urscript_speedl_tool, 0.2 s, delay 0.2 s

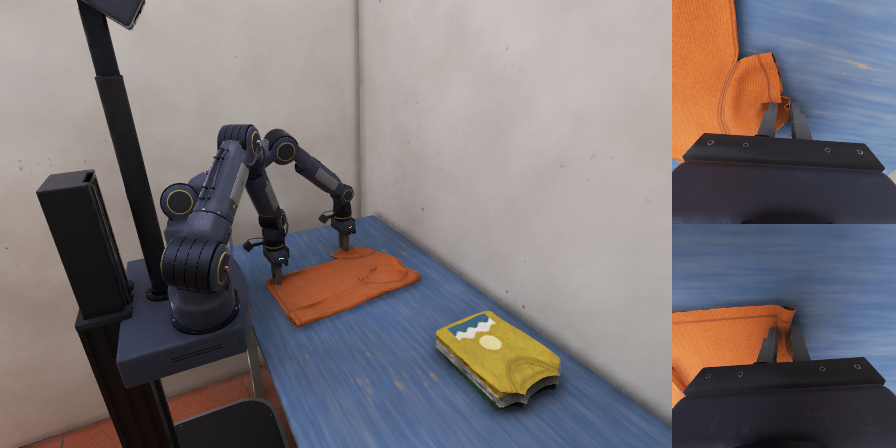R -227 716 1131, -3 100 -2, -49 0 87, 17. L 4 716 1347, 1 100 -1, -49 1 87, 18. Base. Camera 731, -2 42 91, 100 4 0

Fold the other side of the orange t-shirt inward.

speedl(in_tool([0.000, -0.009, 0.000, 0.00, 0.00, 0.00]), a=5) # right
rq_move(215) # right
speedl(in_tool([0.002, -0.010, 0.000, -0.01, 0.00, 0.00]), a=5) # left
rq_move(214) # left
set_base([0.000, 0.000, 0.00])
